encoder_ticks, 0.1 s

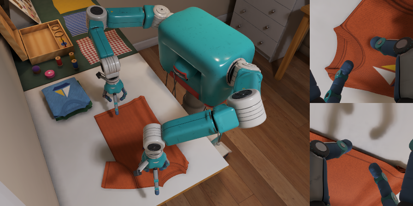R joints 98 45 -84 102 99 -81 -75, 448 -108 46, 0 -1 -100, -88 47 0, 36, tips 0 -25 123, 90 0 114, 0 25 123, -92 0 112. L joints 118 60 -121 89 -58 66 4, 527 295 71, -1 0 -100, 85 -52 -1, 37, tips 0 25 123, 96 0 108, 0 -25 123, -96 0 109. Torso joints 314. Base. Camera 803 655 982, -40 -51 -76, -80 61 0
3169,2558,1096,3212,3171,1126,1190,36,0,-25,123,90,0,114,0,25,123,-92,0,112,3391,2735,669,3059,1386,2797,2097,37,0,25,123,96,0,108,0,-25,123,-96,0,109,314,0,0,2048

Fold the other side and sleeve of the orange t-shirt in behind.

3165,2521,1102,3142,3170,1114,1073,37,0,-25,123,94,0,110,0,25,123,-96,0,108,3376,2713,661,3030,1397,2781,2180,37,0,25,123,96,0,108,0,-26,123,-96,0,108,314,0,0,2048
